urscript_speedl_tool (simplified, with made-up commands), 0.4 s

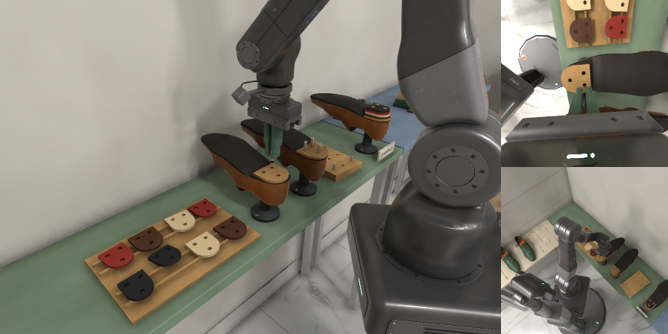R 47 351 671, 0 100 0, -70 0 71, 7. Camera 519, 0 50 86, 100 0 0

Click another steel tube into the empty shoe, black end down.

speedl(in_tool([0.000, 0.001, 0.038, 0.00, 0.00, 0.00]), a=5)
rq_move(255)
